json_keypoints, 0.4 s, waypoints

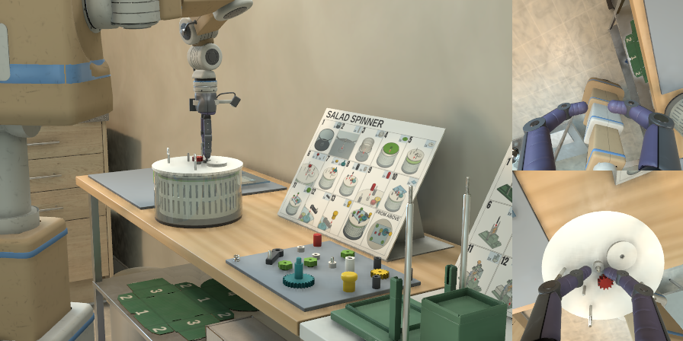R 446 -312 164, -4 -1 -100, -95 -32 4, 18, tips 0 -18 146, 0 17 146. L 481 176 252, -2 1 -100, 32 -95 -2, 26, tips 0 22 130, 0 -21 130. Base. Camera -1343 -745 500, 96 17 -21, 17 -99 -1
{"right": {"points": [450.9, -310.3, 284.2, 464.1, -305.7, 163.5, 427.8, -318.0, 165.2], "thumb": [0.0, -17.6, 146.1], "index": [0.0, 17.4, 146.4]}, "left": {"points": [483.1, 174.6, 371.5, 488.6, 154.4, 251.1, 473.9, 198.2, 252.0], "thumb": [0.0, 21.9, 130.2], "index": [0.0, -20.8, 130.0]}, "base": [0.0, 0.0, 0.000]}

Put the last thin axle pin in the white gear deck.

{"right": {"points": [406.2, -362.9, 294.3, 422.3, -361.7, 173.7, 382.6, -366.8, 175.0], "thumb": [0.0, -18.0, 145.4], "index": [0.0, 18.4, 146.4]}, "left": {"points": [483.4, 175.5, 371.4, 489.0, 154.8, 251.0, 474.0, 199.3, 251.8], "thumb": [0.0, 22.5, 129.6], "index": [0.0, -21.1, 130.2]}}
